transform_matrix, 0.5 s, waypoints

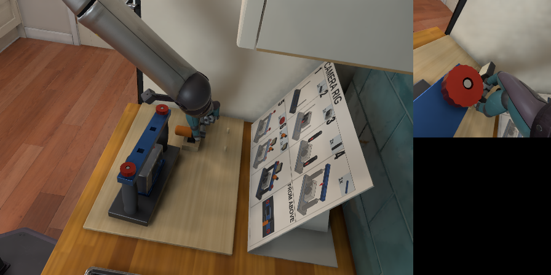R 575 361 60, 14 3 -99, -20 98 0, 17, tips 15 30 125, 24 62 126, 6 63 125, -10 40 66, -21 39 60. Camera 753 -267 643, -18 72 -68, 94 33 10
matrix: -0.970 -0.201 0.137 0.575 -0.198 0.980 0.031 0.361 -0.141 0.003 -0.990 0.060; gripper: 0.017; thumb: 0.015 0.030 0.125; index: 0.024 0.062 0.126; middle: 0.006 0.063 0.125; ring: -0.010 0.040 0.066; little: -0.021 0.039 0.060

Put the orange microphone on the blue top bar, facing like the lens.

matrix: -0.970 -0.201 0.138 0.575 -0.198 0.980 0.031 0.361 -0.141 0.003 -0.990 0.060; gripper: 0.000; thumb: 0.017 0.049 0.119; index: 0.022 0.049 0.123; middle: 0.006 0.055 0.123; ring: -0.010 0.040 0.063; little: -0.020 0.039 0.057
